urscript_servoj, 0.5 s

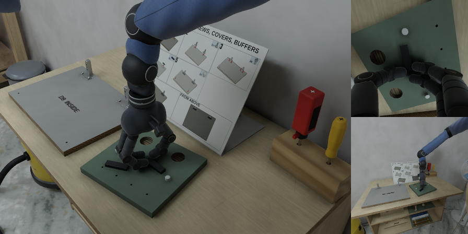R joints 89 49 -124 120 -59 -18 19, 556 -281 24, 0 0 -100, -75 66 0, 7, tips 0 -18 159, 15 14 160, -15 9 159. Torso joints 873. Base. Camera -70 -589 662, 76 28 -59, 33 -94 -1
servoj([1.5510, 0.8472, -2.1670, 2.1031, -1.0380, -0.3132, 0.3250])
rq_move(243)
set_thumb([0.000, -0.018, 0.159])
set_index([0.015, 0.014, 0.160])
set_middle([-0.015, 0.009, 0.159])
set_torso([0.873])
set_base([0.000, 0.000, 0.0000])

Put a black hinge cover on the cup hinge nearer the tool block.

servoj([1.5790, 0.8510, -2.1632, 2.1246, -1.0583, -0.2964, 0.3448])
rq_move(255)
set_thumb([0.000, -0.014, 0.158])
set_index([0.015, 0.010, 0.159])
set_middle([-0.015, 0.009, 0.158])
set_torso([0.876])
